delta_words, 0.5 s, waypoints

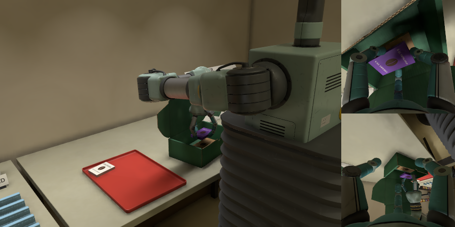R 370 418 1203, -48 88 -2, -52 -30 -80, 84, tips 0 -50 147, 43 25 146, -43 25 147. L 113 493 1137, 0 100 0, -64 0 -77, 61, tips 0 37 146, 34 -19 146, -35 -19 146. Base. Camera 1367, -1 33 94, 100 3 0

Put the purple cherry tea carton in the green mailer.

R right 0 tipaway 0 open 1t500500500i500500500m500500500 L down 46 near 1 tipaway 0 close 15t500495499i487503497m513504497 B500500500
